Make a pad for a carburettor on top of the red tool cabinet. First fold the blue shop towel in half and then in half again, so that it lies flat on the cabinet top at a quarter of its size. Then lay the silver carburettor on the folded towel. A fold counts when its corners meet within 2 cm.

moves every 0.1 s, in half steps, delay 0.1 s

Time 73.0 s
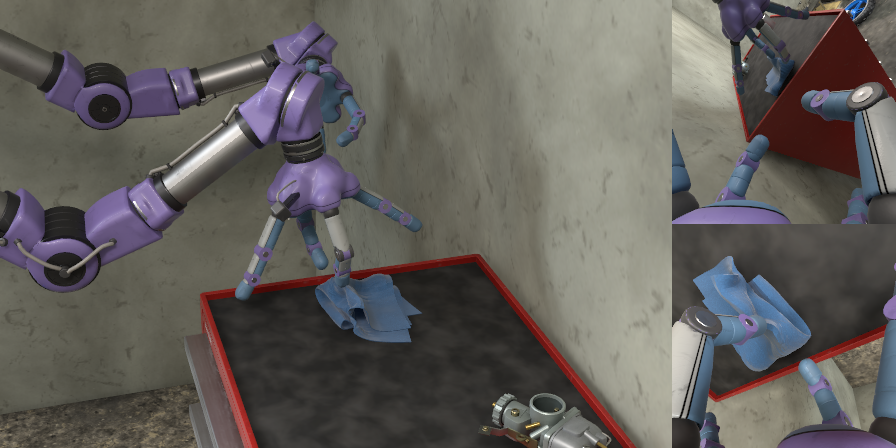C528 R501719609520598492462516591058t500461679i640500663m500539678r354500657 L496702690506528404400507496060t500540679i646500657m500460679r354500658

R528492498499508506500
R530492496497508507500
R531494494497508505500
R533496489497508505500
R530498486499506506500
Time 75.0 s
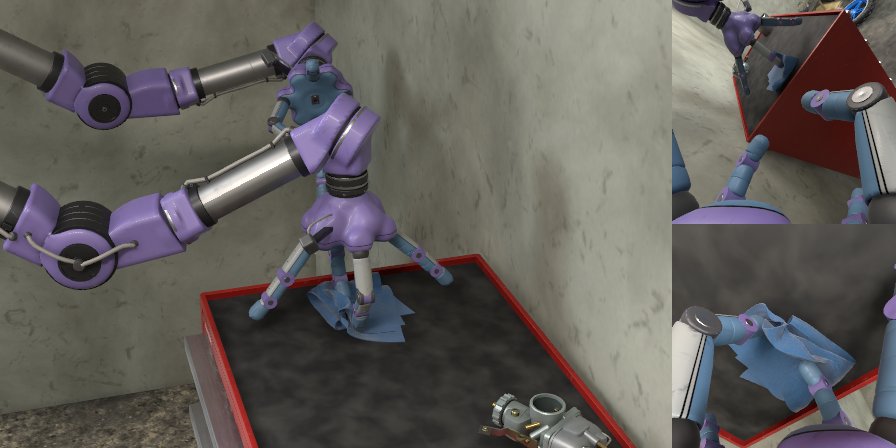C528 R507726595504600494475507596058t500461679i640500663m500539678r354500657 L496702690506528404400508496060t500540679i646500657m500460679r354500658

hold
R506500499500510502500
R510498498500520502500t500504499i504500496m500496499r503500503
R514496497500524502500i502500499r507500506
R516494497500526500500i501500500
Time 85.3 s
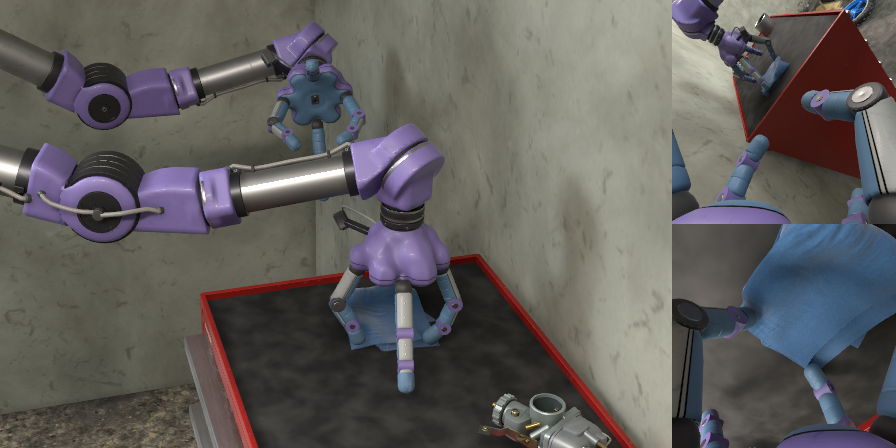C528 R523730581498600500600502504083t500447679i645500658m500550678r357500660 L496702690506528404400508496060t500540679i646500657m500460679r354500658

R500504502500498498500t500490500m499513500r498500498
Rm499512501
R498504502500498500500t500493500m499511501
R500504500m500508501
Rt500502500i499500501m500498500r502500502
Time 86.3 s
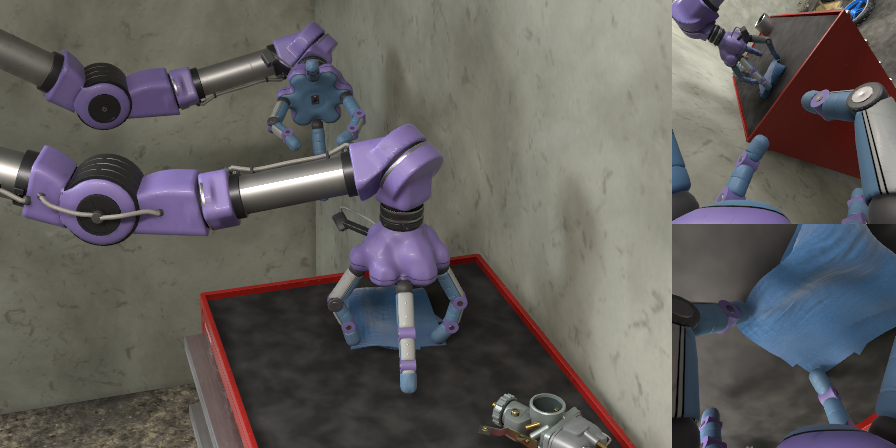C528 R524730581499600500600501505100t500439678i640500663m500559678r360500663 L496702690506528404400508496060t500540679i646500657m500460679r354500658

R496492503500494500500t500502500i497500503r504500503
R495472505501486496500i499500500m500499501r501500500
R495462507501480494500t500498500i511500491m500504501r489500491
R495470507501476496500
R496484511502474498500t500497500m500504500
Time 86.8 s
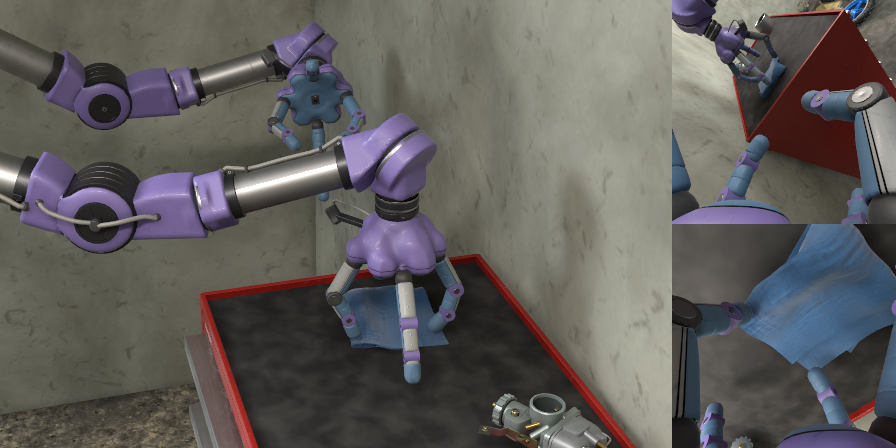C528 R523725582502600500599498514096t500441679i636500665m500558679r364500665 L496702690506528404400507496060t500540679i646500657m500460679r354500658

R496492511500470498500
R495494513500468498500
R493494514500466500500
R491494514500464500500t500499500m500501500
R491496516500462500500
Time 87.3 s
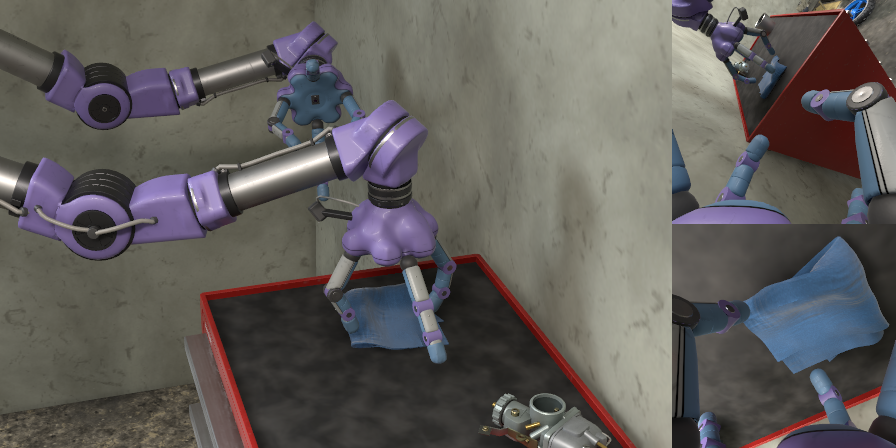C528 R522722585504600501591496540103t500439678i646500658m500561679r354500658 L496702690506528404400507496060t500540679i646500657m500460679r354500658

R491498516500462498500
R491498514500462498500
R488498513500462500500t500499500m500501500
R488498513500462500500
R488500513500464500500t500498500m500502500
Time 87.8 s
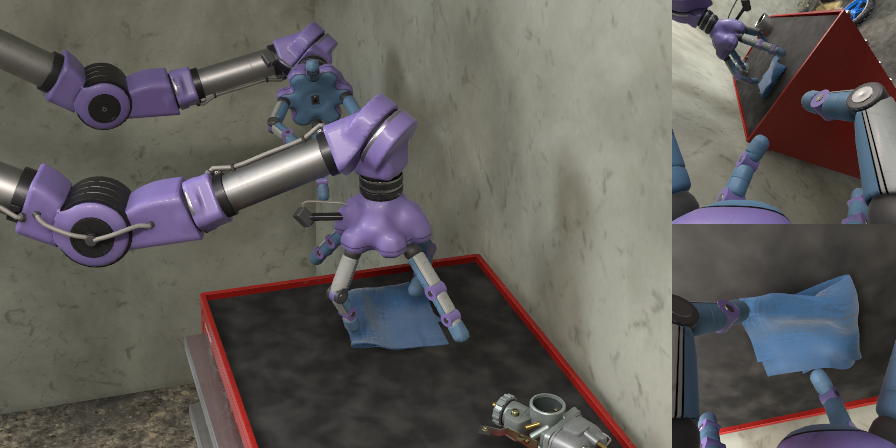C528 R519721589505600502572495569105t500438678i646500658m500562679r354500658 L496702690506528404400507496060t500540679i646500657m500460679r354500658

R490500512500464500500
R490500510498464498500t500498500m500502500
R487502509498466498500
R485502507498466498500t500497500m500503500
R485502507498464500500
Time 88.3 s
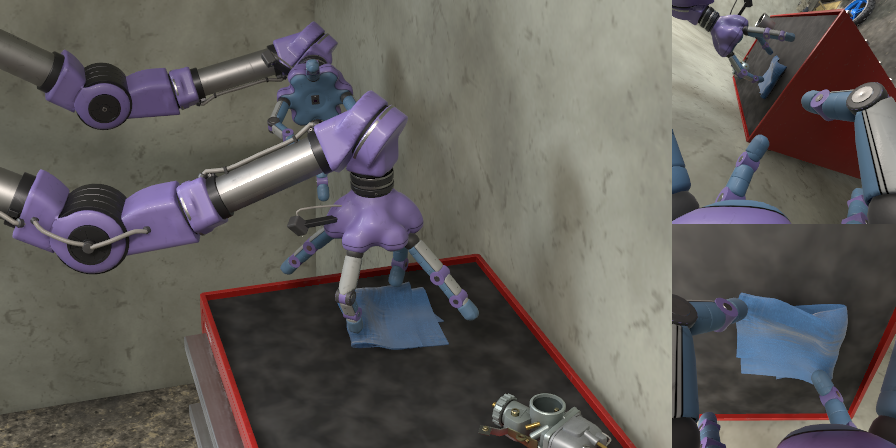C528 R516722592505600503545495589109t500436678i646500658m500564679r354500658 L496702690506528404400507496060t500540679i646500657m500460679r354500658

R483502507498464500500t500497500m500504500
R481502508498466498500
R481502506498466498500t500497500m500504500
R479504506498464498500
R479506506498464498500t500496500m500504500
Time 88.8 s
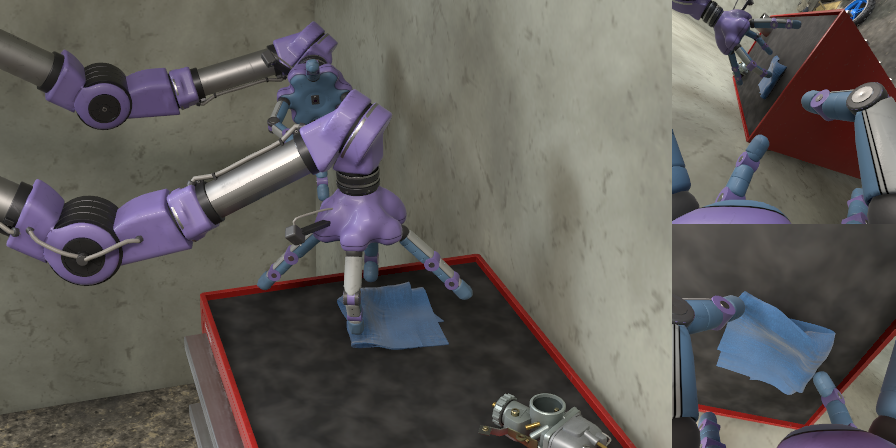C528 R512722593505600502515497599117t500432678i646500658m500568678r354500658 L496702690506528404400507496060t500540679i646500657m500460679r354500658

R478506504497466496500
R484504503498474498500
R492502502500486500500
hold
hold
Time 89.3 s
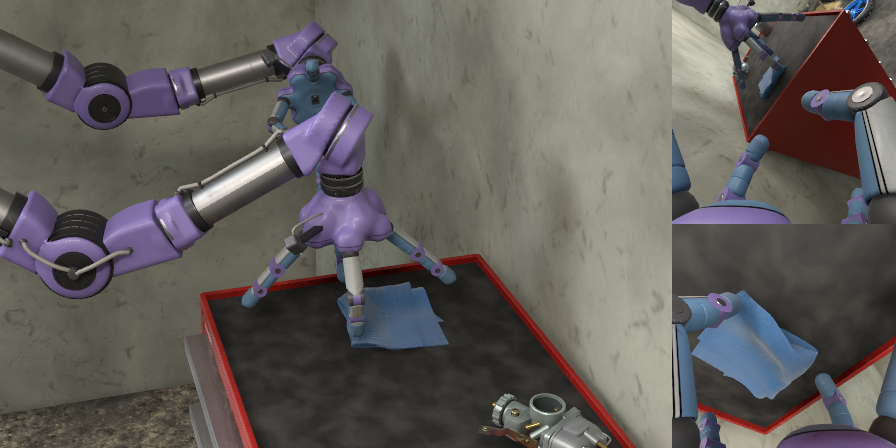C528 R507723595507600502489499599124t500428678i646500658m500572678r354500658 L496702690506528404400507496060t500540679i646500657m500460679r354500658

R506508499497492505500
R512518500495484507500
R514524499498484509500
R510526500499488506500
R506522499501492504500
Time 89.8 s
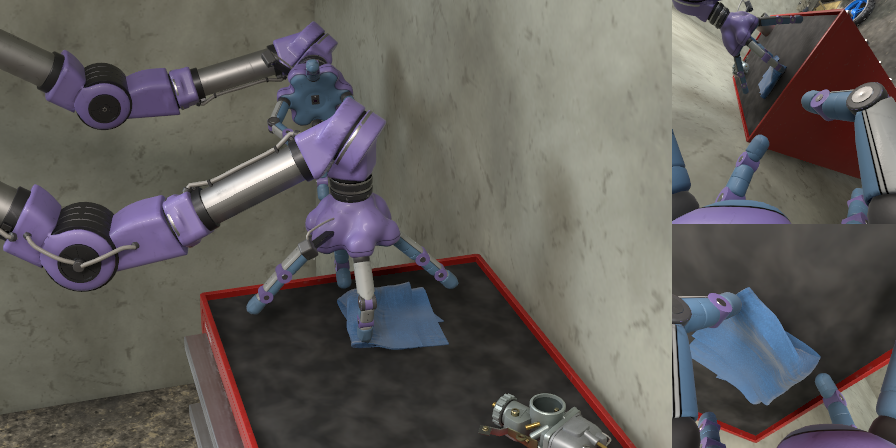C528 R509726595502600501480500598124t500428678i646500658m500572678r354500658 L496702690506528404400507496060t500540679i646500657m500460679r354500658

R502520500503496504500t500501500m500499500
R500510502t500504500i497500502m500494500r503500502
R499504504502500500500i500500499m500496500r500500499
R499504506i499500501m500496500r501500500
R499504504t500504500i502500498m500497500r498500498
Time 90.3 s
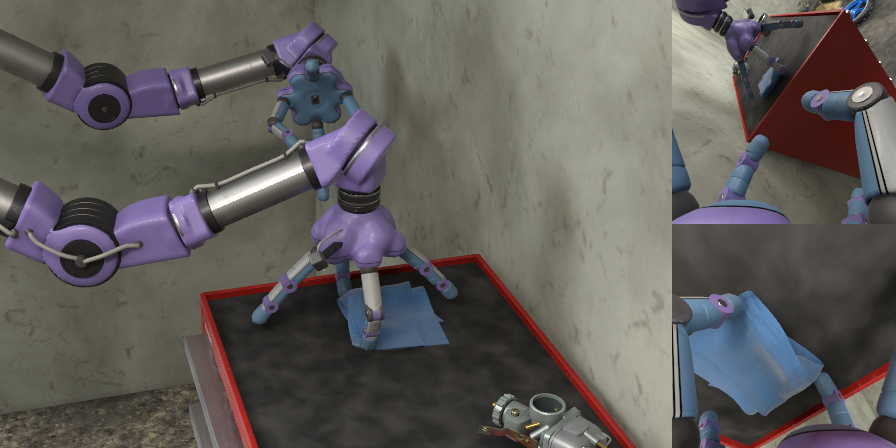C528 R510729595500600502476498597118t500431678i644500659m500568678r356500659 L496702690506528404400507496060t500540679i646500657m500460679r354500658

R497504507t500503500i500500501m500495500r500500501
R497504507t500505500i494500505m500493500r502500502
R497504507502500502500i492500506m500493499r507500506
R499504506t500505500i492500506m500494499r508500506
R497504507t500505500i492500506m500495500r508500506
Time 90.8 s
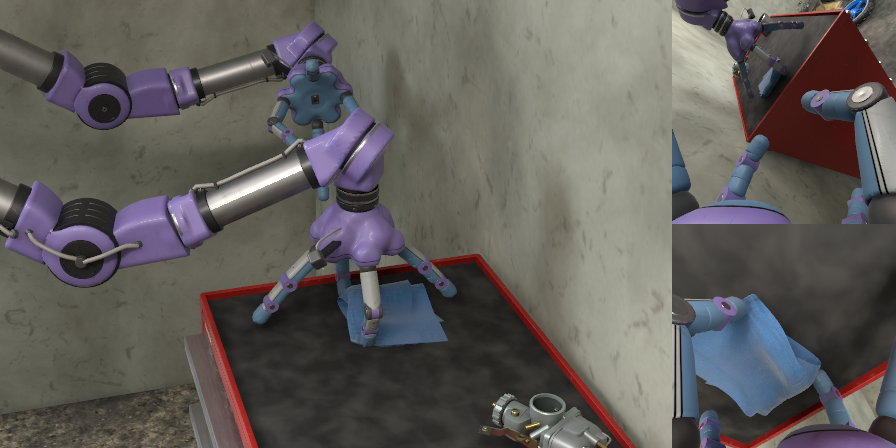C528 R510730596500600502476498597107t500435678i640500662m500562678r358500661 L496702690506528404400508496060t500540679i646500657m500460679r354500658

R497504507t500505500i493500505m500496500r508500506
R497504507t500505500i493500505m500496500r508500505
R497504507t500505500i493500504m500496500r508500505
R497504507t500505500i495500503m500496500r506500504
R497504507t500504500m500496500
